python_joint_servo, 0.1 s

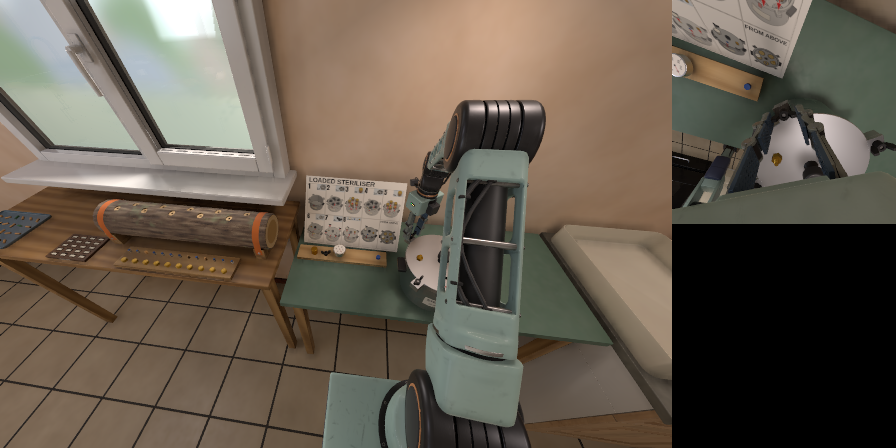R joints 4 45 -6 86 6 50 -46, 589 -80 185, 0 0 -100, 56 -83 0, 40. Torso joints 439. Base. Camera 0 144 797, 70 7 -71, 11 -99 0
arm.servo_j([0.072, 0.782, -0.106, 1.498, 0.101, 0.868, -0.801])
arm.gripper.move(0.040)
torso.move(0.439)
base.move(0.000, 0.000, 0.000)

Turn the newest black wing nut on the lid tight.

arm.servo_j([-0.005, 0.793, -0.221, 1.496, 0.208, 0.874, -0.368])
arm.gripper.move(0.035)
